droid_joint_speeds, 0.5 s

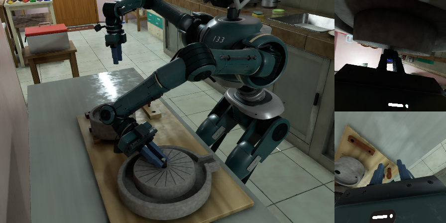R joints 136 55 -124 108 -65 88 -100, 417 -275 212, 0 1 -100, -58 -82 -1, 37. L joints 107 16 -143 72 -77 112 -23, 466 337 107, -43 77 -46, -87 -49 0, 15. Torso joints 259. Base. Camera 702 971 637, -33 -81 -48, -92 39 -3

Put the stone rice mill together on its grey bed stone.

[0.00, 0.00, 0.00, 0.00, 0.00, 0.00, 0.00, 0.66, 0.00, 0.00, 0.00, 0.00, 0.00, 0.00, -0.01, 0.77, 0.000, 0.000, 0.000, 0.000]
